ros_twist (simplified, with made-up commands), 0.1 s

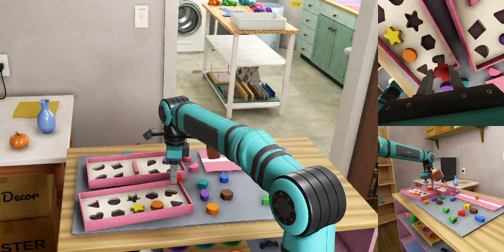R 657 304 84, 0 0 -100, 100 -5 0, 36. Base. Camera -560 338 852, 90 -5 -44, -4 -100 4

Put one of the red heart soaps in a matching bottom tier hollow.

twist: {linear: {x: -0.007, y: 0.019, z: -0.078}, angular: {x: 0.01, y: 0.00, z: -0.20}}
gripper: {position: 0.029}
cmd_vel: {linear: {x: 0.000, y: 0.000}, angular: {z: 0.00}}
